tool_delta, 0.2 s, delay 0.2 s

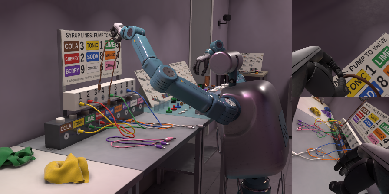R 342 233 2111, -15 98 -12, -87 -19 -45, 24, tips 15 27 124, 24 67 125, 7 66 125. L -172 12 1760, -53 55 64, 32 83 -45, 0, tips 17 -38 107, 19 -52 109, 7 -45 63. Base. Camera 520, 0 18 98, 100 0 0

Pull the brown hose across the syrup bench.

R500500500500500500501t500499500i500500500m500500500 L471479516512486487501t502490494i502509494m500501500
